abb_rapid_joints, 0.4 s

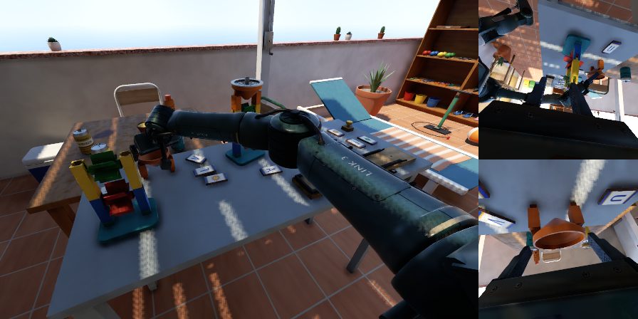R joints 91 6 -96 53 -113 48 -139, 721 2 103, 67 20 -71, -29 96 0, 110. L joints 73 55 -38 80 -62 104 126, 481 280 259, 1 -73 -68, 100 2 0, 44. Torso joints 335. Base. Head -23 34. Camera 111 -34 441, 76 -32 -56, -39 -92 0
T_ROB_R: MoveAbsJ [91.0,6.3,-96.4,53.0,-113.2,48.4,-139.0], vmax, fine, tool0;
T_ROB_R: g_MoveTo 110.0;
T_ROB_L: MoveAbsJ [73.5,55.3,-37.7,80.5,-62.2,103.5,126.3], vmax, fine, tool0;
T_ROB_L: g_MoveTo 44.3;
Set_torso [335.0];
Set_base [0.0,0.0,0.0];
Set_head [-23.0,34.3];

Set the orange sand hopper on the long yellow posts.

T_ROB_R: MoveAbsJ [88.9,2.7,-96.0,45.6,-111.9,45.9,-143.1], vmax, fine, tool0;
Set_base [0.1,0.0,0.0];
